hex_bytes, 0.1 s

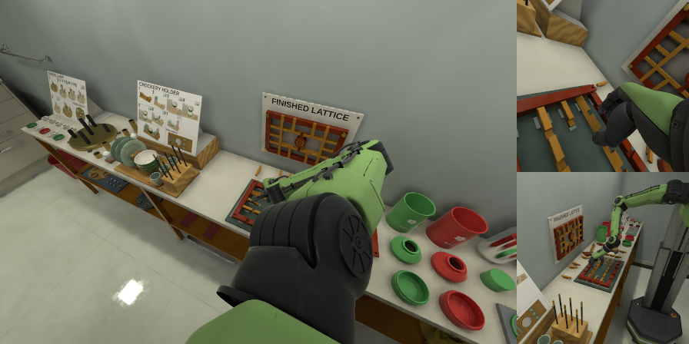R 42 715 501, 1 100 7, -10 -7 99, 35, tips 15 21 124, 24 72 125, 6 72 125, -10 40 66. Base. Head -65 48. Camera 793, 0 74 67, 100 0 0

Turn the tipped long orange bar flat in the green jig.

7557E38157D67EC946A20800800800800800800800800800800800800800800800800800
